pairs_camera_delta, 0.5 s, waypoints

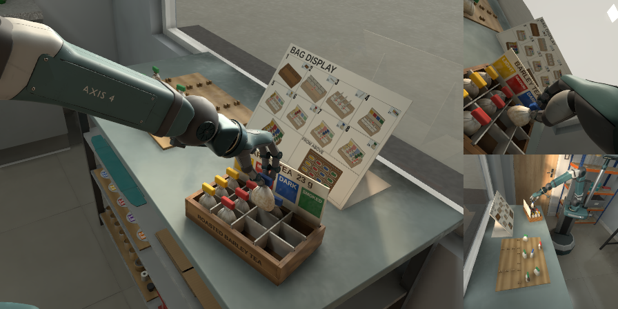R 63 44 767, 29 79 54, 64 -58 51, 8, tips 15 36 124, 21 59 125, 4 59 125. Base. Camera 642, 5 -82 -57

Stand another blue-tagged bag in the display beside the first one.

position x=+3 y=+17 z=+7 rotation rx=-0.2 ry=+0.3 rz=-0.2 grip=-8 thumb thumb_x=+0 thumb_y=+6 thumb_z=-2 index index_x=+0 index_y=-4 index_z=-1 middle middle_x=+0 middle_y=-3 middle_z=-1 | base forward=+0 left=+0 turn_left=+0.0
